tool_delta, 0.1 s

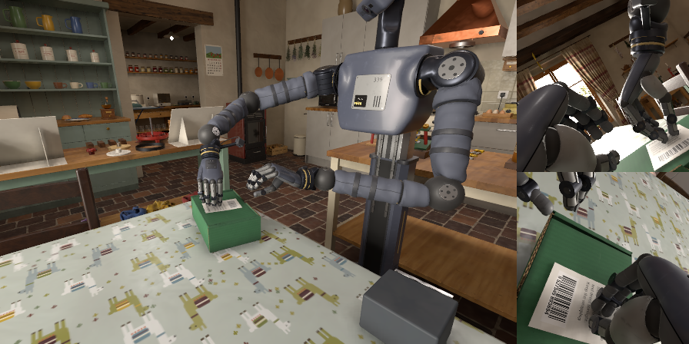R -134 340 765, 0 100 0, 17 0 -99, 4, tips 15 38 124, 20 56 125, 4 57 125, -12 58 122, -27 60 109. L -16 288 736, -82 54 -17, 53 84 10, 20, tips 14 -29 125, 21 -65 126, 4 -64 125, -12 -65 122, -28 -67 109. Base. Camera 433, 0 30 95, 100 1 0

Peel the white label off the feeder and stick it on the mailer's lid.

R483501493500500500510t500494500i501505501m500505500r500503500l500503500 L469494492491504503505t501502500i500499500m500498500r500497500l500497500
